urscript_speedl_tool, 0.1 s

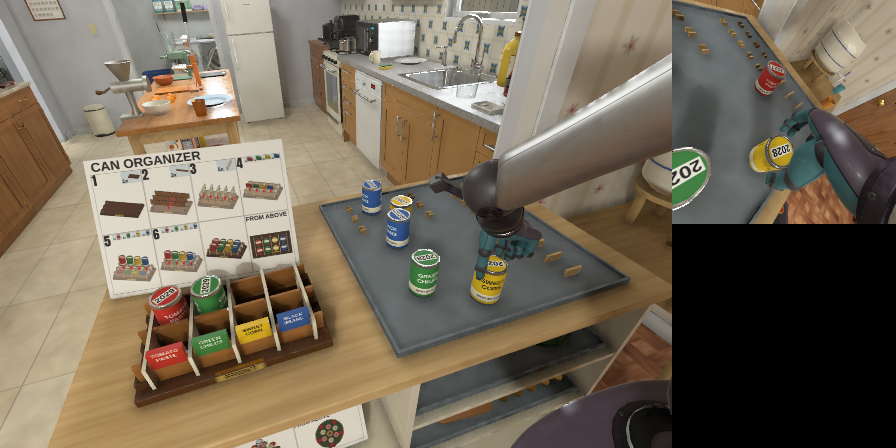R 277 430 476, 0 100 0, 77 0 64, 69, tips 15 5 124, 24 89 126, 6 89 125, -10 40 66, -22 39 59. Base. Camera 528, -3 57 82, 100 5 0

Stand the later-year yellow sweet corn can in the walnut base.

speedl(in_tool([0.001, 0.003, 0.005, 0.00, 0.00, 0.00]), a=5)
rq_move(71)
set_thumb([0.000, 0.000, 0.000])
set_index([0.000, 0.000, 0.000])
set_middle([0.000, 0.000, 0.000])
set_ring([0.000, 0.000, 0.000])
set_little([0.000, 0.000, 0.000])
set_base([0.000, 0.000, 0.00])
